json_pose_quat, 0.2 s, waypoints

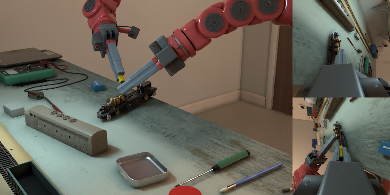R 556 -288 912, 25 81 -53, -14 -51 -85, 10. L 593 -211 900, 74 -37 -56, 34 -52 78, 0. Camera 991 447 1140, -54 -78 -32, -82 58 -3
{"right": {"position": [0.556, -0.288, 0.912], "rotation": [0.479, -0.866, 0.124, -0.073], "gripper": 0.010}, "left": {"position": [0.593, -0.211, 0.900], "rotation": [0.354, 0.817, 0.339, 0.304], "gripper": 0.000}}

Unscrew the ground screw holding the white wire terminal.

{"right": {"position": [0.557, -0.288, 0.911], "gripper": 0.001}, "left": {"position": [0.592, -0.211, 0.895], "rotation": [0.351, 0.820, 0.340, 0.299]}}
